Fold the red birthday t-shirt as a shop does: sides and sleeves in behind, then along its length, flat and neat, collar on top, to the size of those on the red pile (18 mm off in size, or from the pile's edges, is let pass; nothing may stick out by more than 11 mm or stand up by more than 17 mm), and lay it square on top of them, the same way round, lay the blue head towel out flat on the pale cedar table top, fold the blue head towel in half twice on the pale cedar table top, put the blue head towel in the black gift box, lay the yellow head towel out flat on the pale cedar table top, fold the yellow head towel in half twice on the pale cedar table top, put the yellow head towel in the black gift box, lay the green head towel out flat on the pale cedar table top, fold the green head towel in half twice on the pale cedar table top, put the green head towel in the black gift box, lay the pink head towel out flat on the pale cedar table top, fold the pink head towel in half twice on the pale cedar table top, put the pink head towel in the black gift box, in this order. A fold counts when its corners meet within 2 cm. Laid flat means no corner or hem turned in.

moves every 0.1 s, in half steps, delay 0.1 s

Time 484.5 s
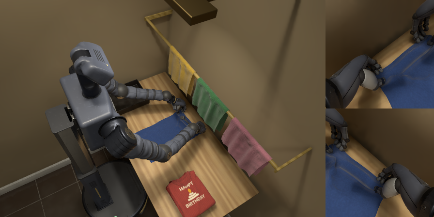C555 R574864461494599511575497566019t515530624i521564626m504564625r488564621l472566609e512789381 L550864501507599489407503463021t515472624i521436625m504435625r488436621l472434609e449791487

R503504504t500491500i500503500m499509501r500504500l500504500 L504504500t499510500i500497500m501493501r500496500l500496500
R505504504t500491500i500504500m500509501r500504500l500504500 L504506500t500510500i500496500m501493500r500495500l500495500
Rt500491500i500504500m500509501r500504500l500504500 L504504502i500496500m500494500
R503504504t500491500i500505500m500510501r500505500l500505500 L504504502t500509500i500495500m500492500r500496500l500496500
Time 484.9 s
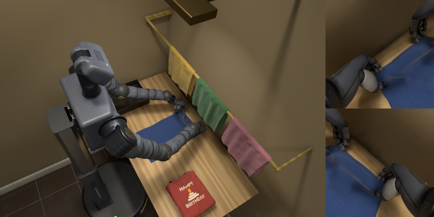C555 R575864462494599511575497566033t515522624i521569625m504571625r488569621l473571609e513788383 L551864501507599489407503463035t514480624i521431625m505428625r488430621l472428609e450791487

R503504504t500493500 L504504502t500507500m500496500l500497500
R505502504t500492500i500504500m500509501r500504500l500504500 L504504500t500508500i500496500m500496500r500496500l500496500
Rm500504501 L504502502t501505500m499500500
R503504504t500497501m500502501 L504502502t501503501m499502501
